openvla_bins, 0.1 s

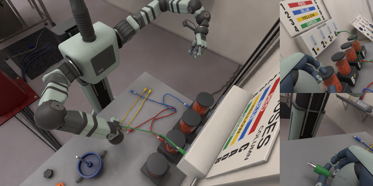R -168 186 887, -39 44 81, 18 -82 54, 3, tips 14 27 90, 15 48 92, 5 38 53, -8 35 48. L 267 -186 808, -34 79 50, -19 -58 79, 14, tips 14 -21 90, 14 -58 92, 6 -36 63, -8 -34 55. Base. Camera 861, -3 -55 -83

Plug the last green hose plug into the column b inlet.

129 128 128 128 129 130 0 128 128 128 128 128 128 128 128 128 128 128 128 128 128 128 128 128 128 44 128 128 128 128 128 128 128 128 128 128 128 128 128 128 128
